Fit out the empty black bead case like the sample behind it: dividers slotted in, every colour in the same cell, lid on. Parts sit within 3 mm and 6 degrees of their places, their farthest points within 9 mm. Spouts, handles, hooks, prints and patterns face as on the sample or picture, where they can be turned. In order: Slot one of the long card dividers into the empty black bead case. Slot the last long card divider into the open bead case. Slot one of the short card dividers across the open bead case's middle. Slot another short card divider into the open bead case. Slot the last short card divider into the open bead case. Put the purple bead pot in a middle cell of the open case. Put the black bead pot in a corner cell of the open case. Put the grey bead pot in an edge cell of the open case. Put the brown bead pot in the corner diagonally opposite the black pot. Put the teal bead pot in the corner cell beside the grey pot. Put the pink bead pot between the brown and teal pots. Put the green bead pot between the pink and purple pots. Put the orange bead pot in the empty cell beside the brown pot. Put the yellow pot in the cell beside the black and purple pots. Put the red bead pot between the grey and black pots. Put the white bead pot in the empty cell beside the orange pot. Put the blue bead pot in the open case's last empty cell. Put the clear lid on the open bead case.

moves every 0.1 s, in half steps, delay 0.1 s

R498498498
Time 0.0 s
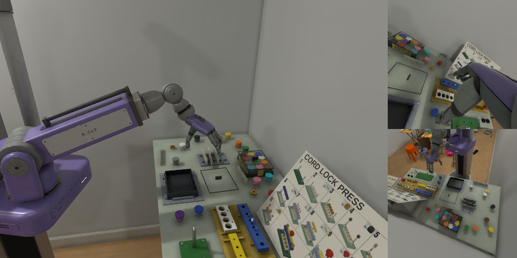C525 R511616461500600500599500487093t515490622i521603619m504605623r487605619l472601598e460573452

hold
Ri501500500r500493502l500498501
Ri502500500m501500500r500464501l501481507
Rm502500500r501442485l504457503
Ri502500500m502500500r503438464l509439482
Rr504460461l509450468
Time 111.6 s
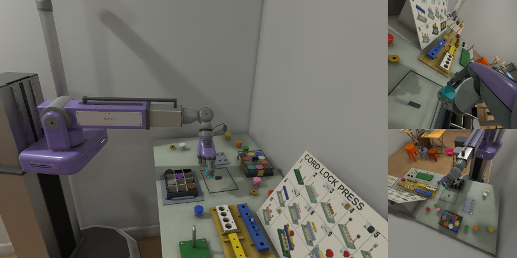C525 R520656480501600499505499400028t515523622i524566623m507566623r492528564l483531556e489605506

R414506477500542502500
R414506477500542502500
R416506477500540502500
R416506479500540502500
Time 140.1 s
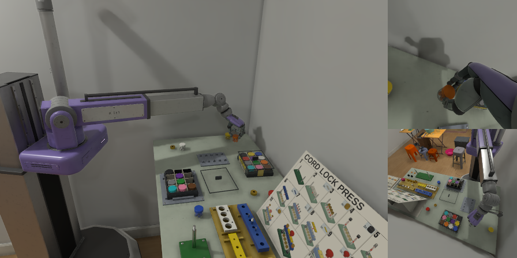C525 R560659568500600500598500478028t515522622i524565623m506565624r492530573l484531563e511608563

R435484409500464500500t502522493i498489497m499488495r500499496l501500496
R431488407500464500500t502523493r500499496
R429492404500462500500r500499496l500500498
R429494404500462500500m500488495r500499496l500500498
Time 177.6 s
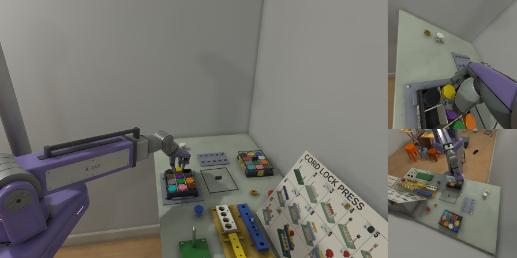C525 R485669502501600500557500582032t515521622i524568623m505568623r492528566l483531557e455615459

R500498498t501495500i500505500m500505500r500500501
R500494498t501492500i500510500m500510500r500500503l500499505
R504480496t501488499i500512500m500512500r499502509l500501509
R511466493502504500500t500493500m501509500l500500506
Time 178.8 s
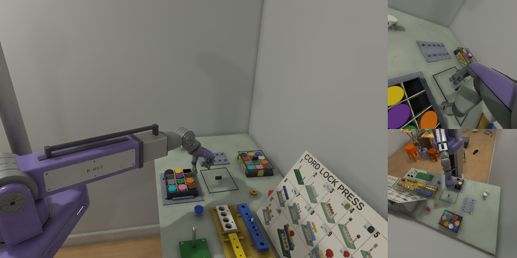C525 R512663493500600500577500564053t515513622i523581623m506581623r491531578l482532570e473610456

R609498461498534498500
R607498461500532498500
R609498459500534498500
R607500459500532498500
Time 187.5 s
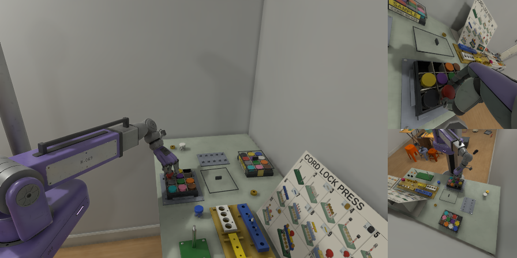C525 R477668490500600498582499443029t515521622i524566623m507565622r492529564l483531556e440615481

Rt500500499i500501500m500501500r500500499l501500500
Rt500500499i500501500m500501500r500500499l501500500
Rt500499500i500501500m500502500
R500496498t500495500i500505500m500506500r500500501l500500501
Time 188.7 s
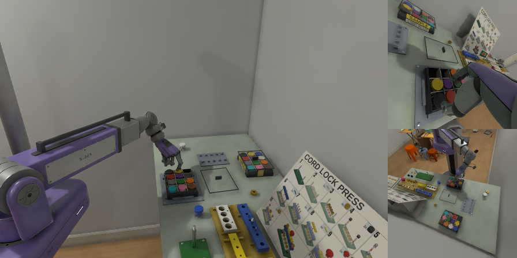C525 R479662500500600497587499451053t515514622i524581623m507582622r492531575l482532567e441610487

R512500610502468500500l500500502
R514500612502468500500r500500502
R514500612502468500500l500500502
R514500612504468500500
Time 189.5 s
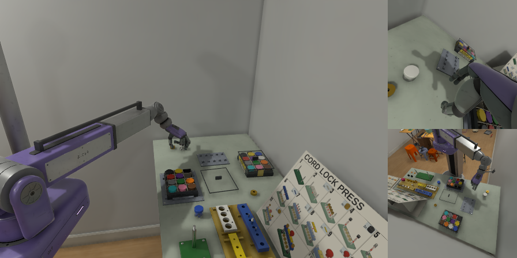C525 R484664546500600499600500494053t515514622i524581623m507582622r492531578l482532570e446611520

R513510604504470500500
R511512588504474500500
R508514561504480500500
R506510535502488500500
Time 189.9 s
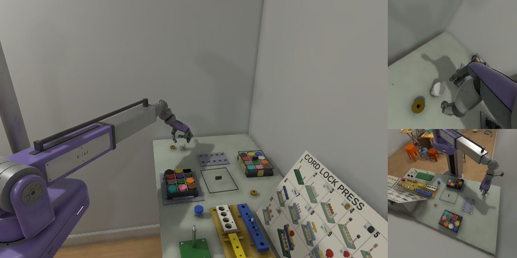C525 R487666567500600499599500514053t515514622i524581623m507582622r492531578l482532570e450613535

R504504515
hold
hold
R498510496t500501500m500499500
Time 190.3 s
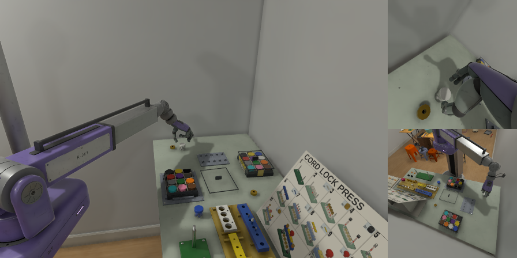C525 R487668570500600500598500517053t515514622i524581623m507582622r492531578l482532570e451615538

R498522498t500504500i500496500m500496500
R498526498
R500524498m500496500
R500514498t500502500i500496500m500496500
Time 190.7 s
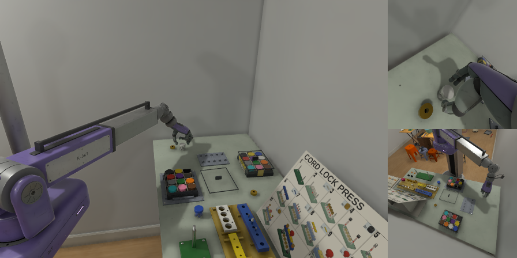C525 R487672570500600500598500517046t515517622i524578623m507578622r492531578l482532570e451618538

R500504498i500495500m500496500
Ri500494500m500496501
Rt500502500i500494500m500496501
Rt500504500i500494500m500496500
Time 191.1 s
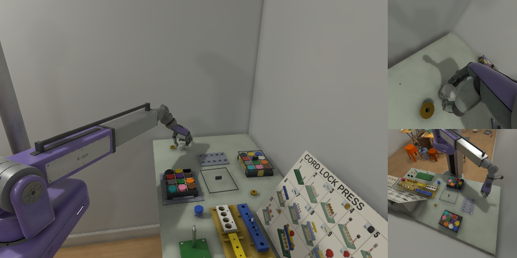C525 R487674570500600500599500517040t515518622i524572623m507574623r492531578l482532570e451620538

Ri500493500m500494500
Rt500504500i500493500m500494500
Rt500501500m500495500
Rt499500500i500499500m500494500
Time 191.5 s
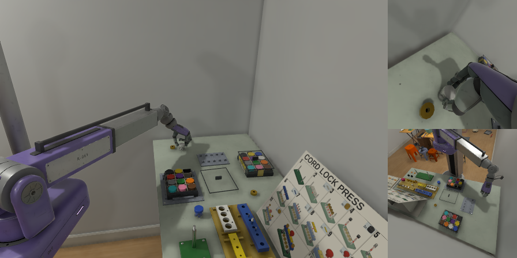C525 R487673570500600500599500517031t515521622i524566623m507568623r492531578l482532570e451620538

R500494498t500508498i499495499m500497498r500500499
R501478494t501517496i498492498m499495497r500499496l501499497
R501460488502496498500t502518496l502499496
R503440472502492500500t502516496i499492498m499494498r500499496
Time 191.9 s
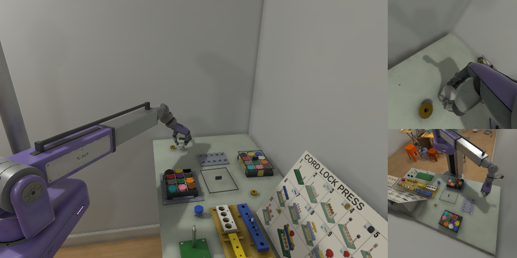C525 R487671569500600500598500518029t514521622i524565623m506566622r492531577l482532569e451618538

R505432452500486500500i499491498r500499496l502500496
R507442434500482500500i499490498m500493498r500499496l501499496
R508462422500478500500t502515496r500499496
R512478409500474500500t502517496i498489498m500492498r500499496l501499496
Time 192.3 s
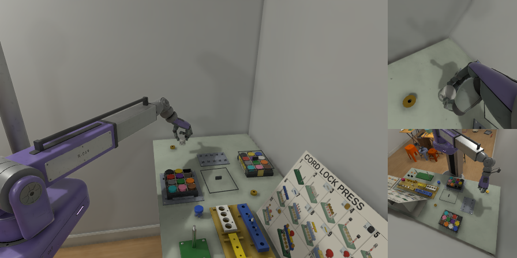C525 R489659559500600501596500528029t515522622i524565623m506566623r492530572l483531563e452608527

R513486395500468500500t502519495i498488497m500491497r500499496l501500496
R514492387500468500500t503520494i498487497r500499496
R514494387500468500500i498488497r500499496l500500498
R514498385498468500500t503521494r500500496l500500498
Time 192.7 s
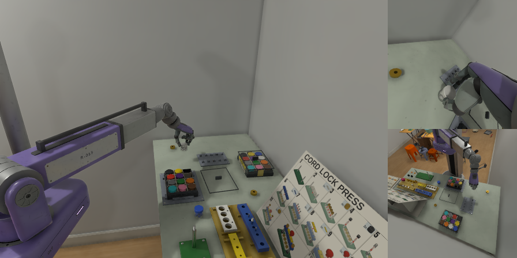C525 R491657537500600501587500548028t515522622i524564623m506566623r492529568l484530559e455605502

R514500389498468500500r500500496
R514504389500466500500
R514506389500466500500
R514508391500468500500
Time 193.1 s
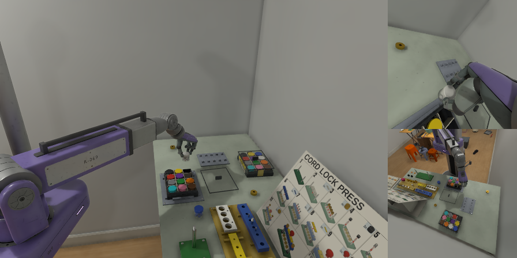C525 R494657514500600501573499568028t515522622i524565623m506566623r492528565l483530557e459606476

R513508401498472500500
R511506421498478500500
R506504444498484502500
R503502470500490502500
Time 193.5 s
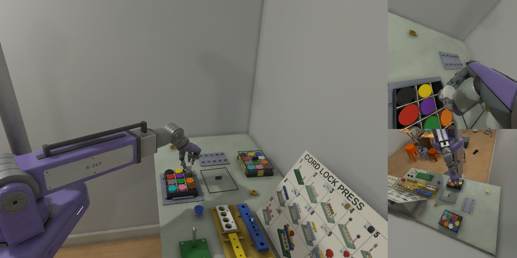C525 R497659496500600500560499580028t515522622i524565623m506566623r492528565l483530557e464607455

hold
hold
hold
R500506502
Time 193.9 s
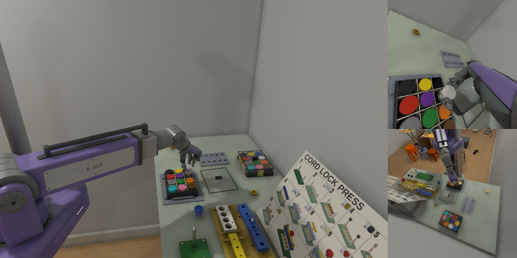C525 R497659494499600501557500582028t515522622i524565623m506566623r492528565l483530557e465607452

R502516504
R502528504
R500532500
R498534498
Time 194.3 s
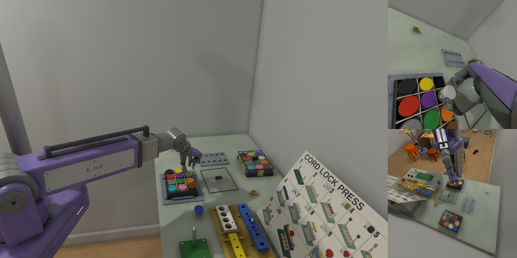C525 R497664495499600500557500582028t515522622i524565623m506566623r492528565l483530557e466610453

R498530498
R500518500
hold
hold
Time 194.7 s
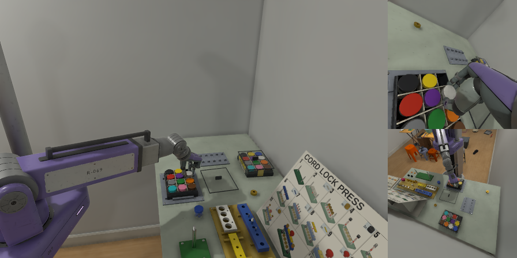C525 R497669495499600500557500582028t515522622i524565623m506566623r492528565l483530557e466615453

hold
R498498498t501511498i499494499m500496499
R498500498t500501500i500501500m500501500r500500501
Rt500499500r500500501
Rr500500499
R500500498t500499500i499500500m500500499r500500499
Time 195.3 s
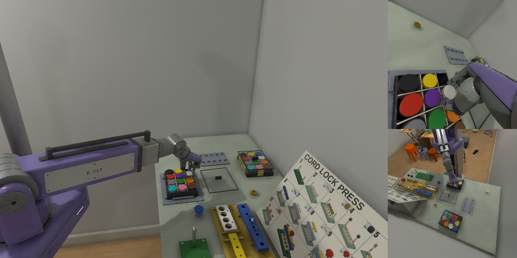C525 R497669495499600500557500582031t515521622i524567623m506568623r492528566l483530557e466615453

Rt500498500i500501500m500501500
R500498498t500495500i500505500m500505500r500500501
R500494498t500491500i500513499m500512500r500500503l500500505
R501480494t500487500i500514499m500513500r499502509l499500505
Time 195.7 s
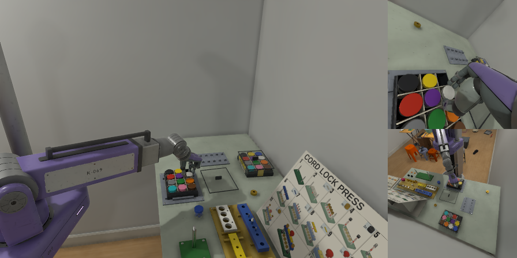C525 R497669495499600500557500582034t515520622i524568623m506569623r492528566l483530557e466615453

R501468488500498500500t500494500l499501510
R503470474500492500500t500499500i500504500l499501506
R507478454500488500500t500503500m500501500r500502504l500502507
R514490429500480500500t500503500r500501503l500501502
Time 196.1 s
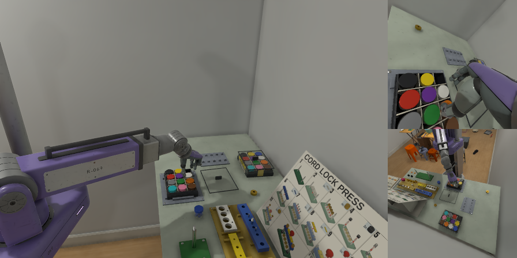C525 R498664491500600500554500584056t515511622i524582623m506582623r492530575l482531566e466612451

R518498409500474500500l500501502
R521502398500470500500l500501502
R521502396500470500500l500501503
R519502393500470500500
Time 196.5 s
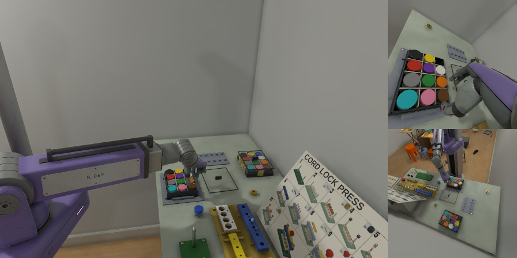C525 R502664473500600501538500593054t515513622i524582623m506582623r492531577l482532569e472611435

R520504391498470500500
R521508398498472500500l500500501
R520510408498474500500
R514512429498480500500
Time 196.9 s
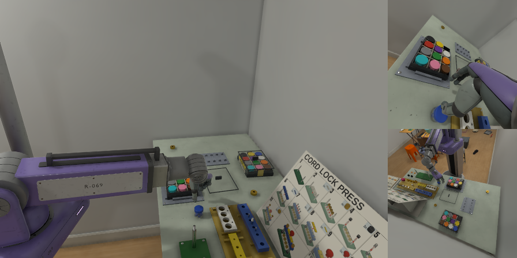C525 R506665451500600501518499598054t515513622i524582623m506582623r492531578l482532570e480612417

R509512453498486500500
R505508476
R501502490
hold
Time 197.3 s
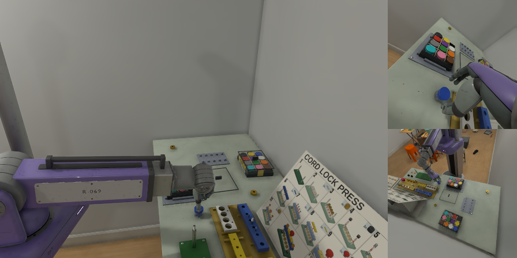C525 R508667443500600500509500600054t515513622i524582623m506582623r492531578l482532570e484614408

hold
R498510498500498500500t500501500i500497500m500498500
R498522498t500505500i500494500m500495500
R498528498
R498524498i500495500m500495500
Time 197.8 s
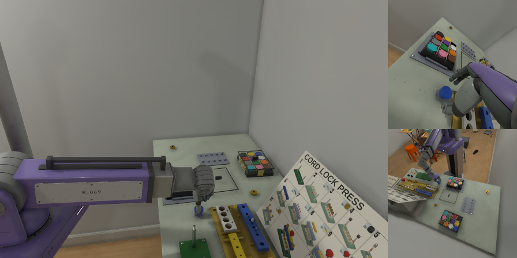C525 R508670443500600500508500600050t515515622i524579623m506580623r492531578l482532570e485616408

R498514498i500495500m500495500
Rm500495500
Rt500501500i500495500m500495500
Rt500502500i500496500m500495500
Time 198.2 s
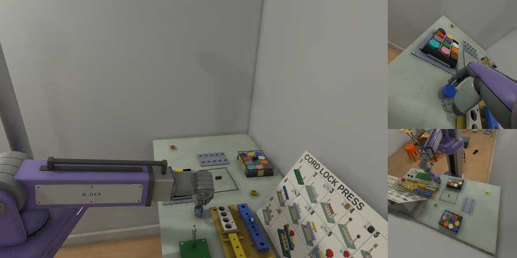C525 R508673443500600500508500600040t515518622i524573623m506574623r492531578l482532570e485619408

Rt500504500i500496500m500495500
Rt500505500i500496500m500495500
Rt500505500i500496500m500495500
Rt500501500i500495500m500499500
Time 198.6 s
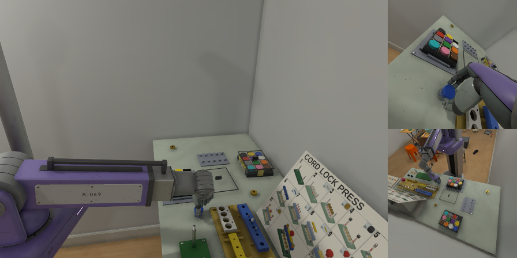C525 R508673443500600500508500600032t515521622i524568623m506568623r492531578l482532570e485619408

Rt500505499i499498500m500498499
R498496500t501513497i499496499m500494498r500499497l501500498
R498482502500502500500t502521494i498493498m500491496r500499496l501499496
R497462508t502521493i499491497m500490496r500499496l502499496
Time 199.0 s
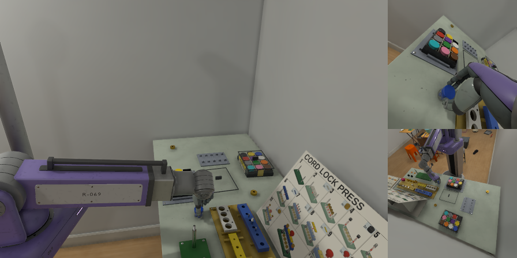C525 R508673443500600500508500600031t515521622i524567623m506567623r492531578l482532570e485618408

R493440523500506500500t502521494i499489498m500488496r500499496l502499496
R490432541500510500500t501520494r500499496l502500496
R486444557500514500500i498488498r500499496l501499496
R485462567502518500500r500499496l501499496
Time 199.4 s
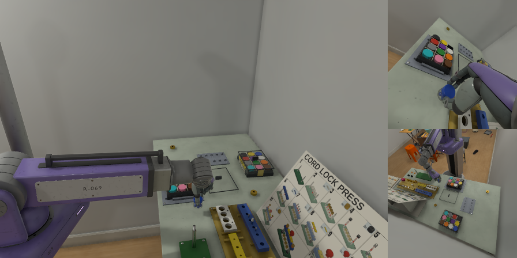C525 R507663448500600500513500599028t515524622i525567623m506567623r492530573l484531564e483610412

R481478582502522500500i498489497r500499496l500499496
R478488596502524500500
R477492606500526500500t502520494r500499496l500500498
R479496606500526498500r500499496l500501498
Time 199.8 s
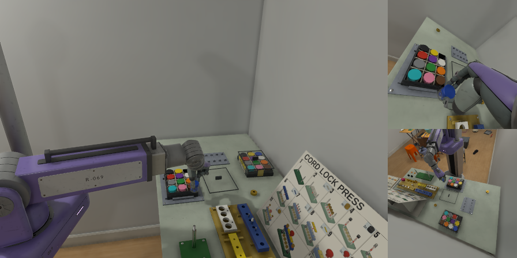C525 R503657465500600500527501596028t515524622i524567623m506566623r492529569l484530559e476606426

R477500606502526498500
R477504604502526498500
R479506598502524500500r500501498
R480506592502522500500
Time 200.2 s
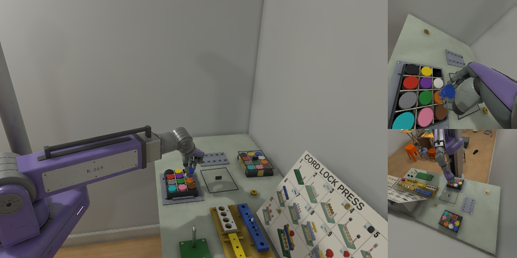C525 R498658487500600499545501589028t515524622i524567623m506566623r492528566l483531557e469606446

R484506573502518500500
R489504549502514498500r500501498
R493500523
R497498508
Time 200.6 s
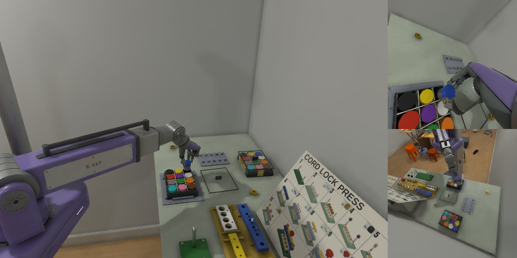C525 R495659503500600500557500582028t515524622i524567623m506566623r492529565l483531557e465607460

hold
hold
R500508498500500498500
R500520500
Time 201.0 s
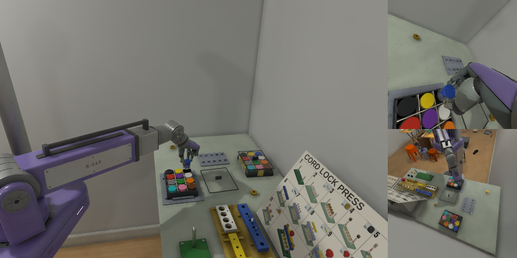C525 R495659504500600500557500582028t515524622i524567623m506566623r492529564l483531557e464607461

R500530500500500498500
R502534498
R500534498
R500530498
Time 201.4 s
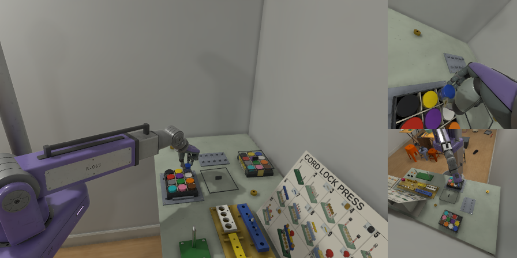C525 R495666504501600500557499582028t515524622i524567623m506566623r492529564l483531557e464612461

R498518498
hold
hold
Rt501510498i499495499m500494498
R500502498t500499500i500499500m500499500r500500499
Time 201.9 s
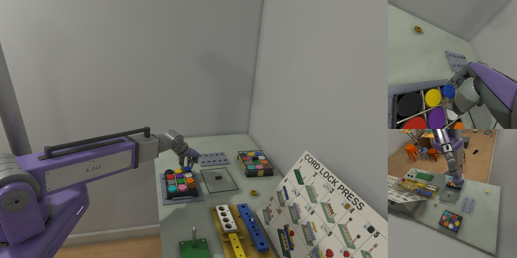C525 R495669504501600500557499582028t515524622i524567623m506567623r492529564l483531557e464616461

Ri500501500m500501500r500501500
Rt500499500r499500500
Rt500499500i500500499m500500499r499500500
Rt500498500i500501499m500500499r500500499
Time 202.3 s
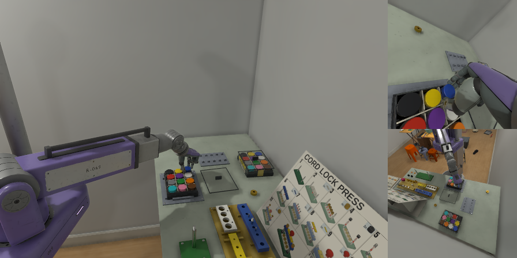C525 R495669504501600500557499582031t515523621i525569623m506569624r492529565l483531557e464616462

R498500498t500494500i500505500m500505499r501500500
R500494498t500489500i499510500m500511499r500500505l500500502
R502480498500498498500t500488501m500511500r499499506l500500509
R504468496500496500500t500494501i499505500m500506500r499501509l499500506
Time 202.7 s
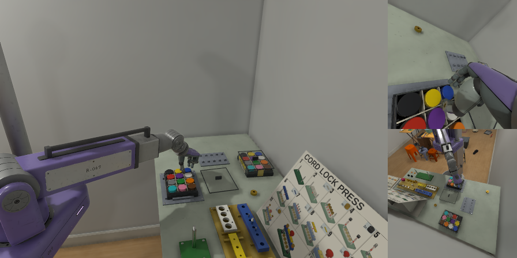C525 R496669504502600500557499582045t515516621i524576623m506576622r493529567l483531558e464616461

R513468493500490500500t500501500m500501500r499502508l499501509
R523478490500484500500t500504500m500499500l500501505
R538488486500476500500r500502504l500501506
R550496481500468502500t500502500r500501502l500501502
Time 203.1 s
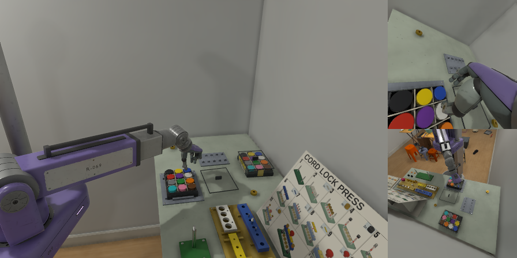C525 R499664503502600500550499587049t515515622i524579623m506579623r491531577l482532567e468611460

R558498480500462502500l500501502
R558498480500462500500l500501502
R558498480500462500500
R558498480500460500500
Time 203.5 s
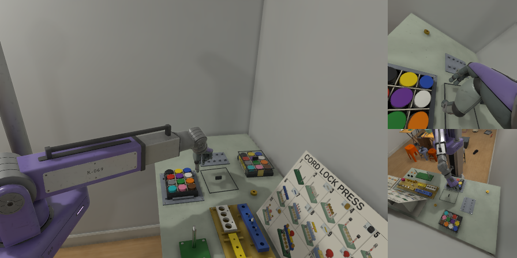C525 R511663499501600500526500597047t515516622i524579623m506579623r491532578l482532570e484611457

R558502480500460502500l500500501
R557506478500462502500
R556508480500464500500
R552508481500466500500
